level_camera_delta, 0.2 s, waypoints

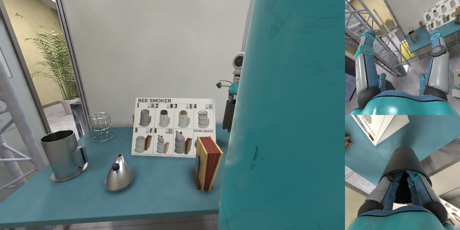R 301 181 583, 0 100 6, 98 -1 21, 18, tips 0 -6 127, 15 0 129, 0 25 131, -15 0 129. L -441 -13 -332, -7 14 99, 96 -26 11, 126, tips 0 73 123, 73 0 123, 0 -73 123, -73 0 123. Base. Head -60 20. Camera 408, 0 34 94, 100 0 0

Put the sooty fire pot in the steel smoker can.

R487451469504500500608t500411481i580500479m500572475r420500479 L500500500 B500500500
